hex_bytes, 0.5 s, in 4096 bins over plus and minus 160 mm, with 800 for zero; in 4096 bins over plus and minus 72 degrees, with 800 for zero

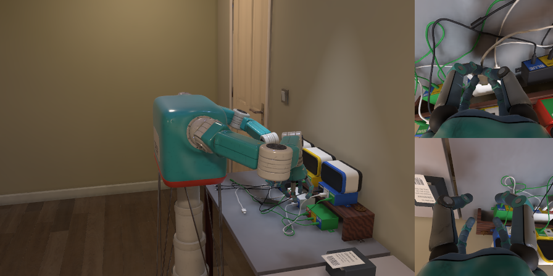R 325 601 1347, 15 99 6, 42 -12 90, 55, tips 0 -34 123, 34 0 123, 0 34 123, -34 0 123. L 307 714 1734, 14 99 2, -62 7 78, 11, tips 0 4 121, 12 0 119, 0 -20 123, -18 0 122. Base. Camera 816, 0 27 96, 100 1 0

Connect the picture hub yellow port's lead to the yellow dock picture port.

80080080080080080090080080080080080080080080080080080080056353F72080679354AFFF800800800800800800800800800800800800800800800
